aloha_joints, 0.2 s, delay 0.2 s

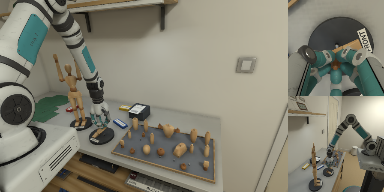R joints -5 39 117 0 24 -81, 510 43 93, 0 0 -100, 6 100 0, 14, tips 0 -15 146, 14 -5 148, 9 12 147, -9 13 147, -15 -5 147. Torso joints 802. Camera -141 -408 600, 88 26 -41, 26 -96 -4
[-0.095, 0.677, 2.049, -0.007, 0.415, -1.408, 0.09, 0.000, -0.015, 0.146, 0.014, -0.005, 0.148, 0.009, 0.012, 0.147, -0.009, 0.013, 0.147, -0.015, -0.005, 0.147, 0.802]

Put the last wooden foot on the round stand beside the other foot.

[-0.099, 0.679, 2.050, 0.005, 0.412, -1.416, 0.00, 0.000, -0.006, 0.141, -0.003, 0.001, 0.137, -0.001, -0.002, 0.137, 0.001, 0.000, 0.137, 0.002, 0.001, 0.138, 0.802]
